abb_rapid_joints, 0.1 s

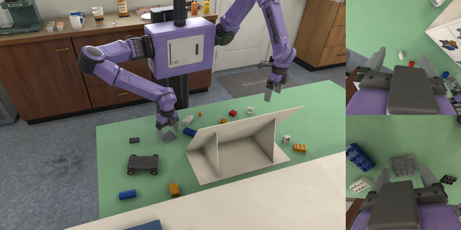R joints 114 51 43 128 -76 -70 76, 374 -198 27, 0 -1 -100, 28 -96 1, 82. L joints 158 14 -5 115 -4 -49 39, 450 319 161, 0 0 -100, 39 -92 0, 94. Torso joints 654. Base. Camera 1169 -444 787, -75 26 -62, 35 94 -3
T_ROB_R: MoveAbsJ [113.6,51.3,43.2,128.2,-76.3,-70.3,75.7], vmax, fine, tool0;
T_ROB_R: g_MoveTo 82.1;
T_ROB_L: MoveAbsJ [158.0,14.4,-5.0,115.3,-4.5,-49.1,38.6], vmax, fine, tool0;
T_ROB_L: g_MoveTo 94.0;
Set_torso [654.4];
Set_base [0.0,0.0,0.0];

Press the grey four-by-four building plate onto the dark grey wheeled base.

T_ROB_R: MoveAbsJ [111.9,50.5,42.7,127.3,-78.6,-68.5,75.8], vmax, fine, tool0;
Set_base [0.2,0.0,0.0];
